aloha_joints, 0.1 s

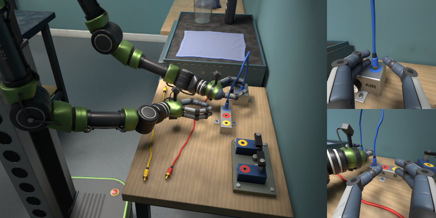R joints -22 -4 78 104 -30 -24, 589 16 79, 98 20 -5, 20 -97 13, 27, tips 0 -6 144, 12 38 147, -12 38 147. L joints -7 14 54 119 -28 -39, 745 136 78, 99 15 -4, 15 -98 -13, 26, tips 0 11 146, 12 -33 147, -12 -32 147. Torso joints 746. Base. Camera 491 -807 688, -5 79 -61, 100 6 -1
[-0.115, 0.251, 0.950, 2.074, -0.489, -0.683, 0.21, 0.000, 0.011, 0.146, 0.012, -0.033, 0.147, -0.012, -0.032, 0.147, -0.388, -0.077, 1.369, 1.816, -0.523, -0.414, 0.21, 0.000, -0.006, 0.144, 0.012, 0.038, 0.147, -0.012, 0.038, 0.147, 0.746, 0.000, 0.000, 0.000]

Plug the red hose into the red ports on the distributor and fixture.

[-0.115, 0.251, 0.949, 2.074, -0.489, -0.684, 0.18, 0.000, 0.009, 0.145, 0.012, -0.033, 0.147, -0.012, -0.031, 0.147, -0.388, -0.077, 1.369, 1.817, -0.523, -0.415, 0.21, 0.000, -0.006, 0.144, 0.012, 0.039, 0.146, -0.012, 0.038, 0.146, 0.746, 0.000, 0.000, 0.000]
